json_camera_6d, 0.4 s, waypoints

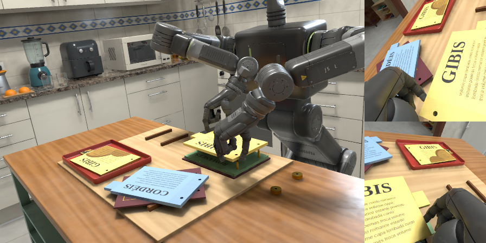R 112 28 1016, 3 100 -5, -99 4 13, 20, tips 14 23 124, 14 71 125, 7 44 67, -10 41 60, -21 41 54. L 127 88 812, 12 90 42, 99 -7 -13, 21, tips 14 -21 124, 14 -70 126, 7 -44 67, -10 -42 59, -21 -41 54. Base. Camera 395, -12 -95 -29
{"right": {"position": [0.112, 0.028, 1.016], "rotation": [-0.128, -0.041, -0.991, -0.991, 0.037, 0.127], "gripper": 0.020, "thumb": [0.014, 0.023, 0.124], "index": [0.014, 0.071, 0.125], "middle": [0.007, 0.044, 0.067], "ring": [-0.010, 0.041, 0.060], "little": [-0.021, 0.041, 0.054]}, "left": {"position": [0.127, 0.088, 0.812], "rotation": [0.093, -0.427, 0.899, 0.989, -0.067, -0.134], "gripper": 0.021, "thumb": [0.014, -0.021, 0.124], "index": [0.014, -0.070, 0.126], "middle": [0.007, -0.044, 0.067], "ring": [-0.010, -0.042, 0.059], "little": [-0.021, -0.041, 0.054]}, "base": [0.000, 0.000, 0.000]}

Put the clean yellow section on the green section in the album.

{"right": {"position": [0.112, 0.031, 1.015], "rotation": [-0.128, -0.048, -0.991, -0.991, 0.037, 0.127], "gripper": 0.005, "thumb": [0.016, 0.028, 0.123], "index": [0.015, 0.065, 0.124], "middle": [0.007, 0.044, 0.067], "ring": [-0.010, 0.041, 0.059], "little": [-0.021, 0.040, 0.054]}, "left": {"position": [0.127, 0.090, 0.814], "rotation": [0.093, -0.431, 0.898, 0.989, -0.067, -0.134], "gripper": 0.006, "thumb": [0.017, -0.028, 0.123], "index": [0.015, -0.065, 0.125], "middle": [0.007, -0.044, 0.067], "ring": [-0.010, -0.042, 0.059], "little": [-0.021, -0.041, 0.053]}, "base": [0.000, 0.000, 0.000]}
